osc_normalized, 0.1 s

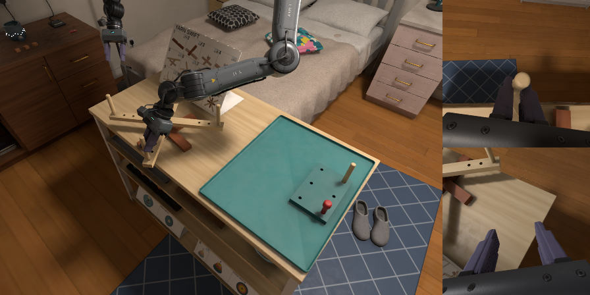R 387 -362 186, 49 37 -79, 60 -80 0, 56. L 628 136 143, 61 -11 -78, -18 -98 0, 15. Base. Camera 948 739 825, -52 -44 -74, -64 76 0

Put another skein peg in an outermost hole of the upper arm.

[0.000, 0.000, 0.000, 0.000, 0.000, 0.000, -0.20, 0.000, -0.002, -0.008, 0.000, 0.000, 0.000, 1.00, 0.000, 0.000, 0.000]
